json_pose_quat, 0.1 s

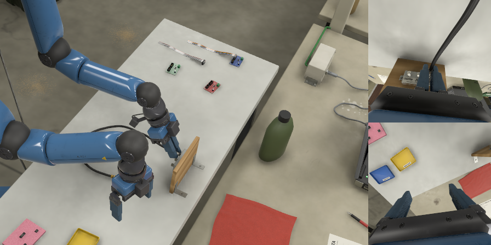R 605 -119 206, 6 1 -100, 31 95 2, 94. L 590 209 60, 49 0 -87, 4 100 2, 11. Base. Camera 961 -959 1517, -20 65 -73, 90 41 12
{"right": {"position": [0.605, -0.119, 0.206], "rotation": [0.029, 0.159, 0.987, 0.007], "gripper": 0.094}, "left": {"position": [0.590, 0.209, 0.060], "rotation": [0.255, 0.022, 0.967, 0.004], "gripper": 0.011}, "base": [0.000, 0.000, 0.000]}

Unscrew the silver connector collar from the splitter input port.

{"right": {"position": [0.605, -0.120, 0.206]}, "left": {"position": [0.590, 0.209, 0.057], "rotation": [0.248, -0.030, 0.953, -0.174], "gripper": 0.009}}
